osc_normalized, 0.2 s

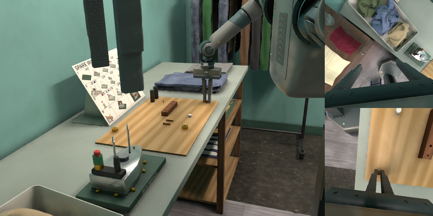R 290 -665 22, 0 -1 -100, 96 -27 0, 13. L 443 478 471, 0 0 -100, 50 -86 0, 128. Base. Camera 338 871 565, 11 -93 -35, -99 -10 -4

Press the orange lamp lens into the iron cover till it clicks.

[-0.003, 0.001, 0.038, 0.000, 0.000, 0.000, 1.00, 0.000, 0.000, 0.000, 0.000, 0.000, 0.000, -1.00, 0.000, 0.000, 0.000]
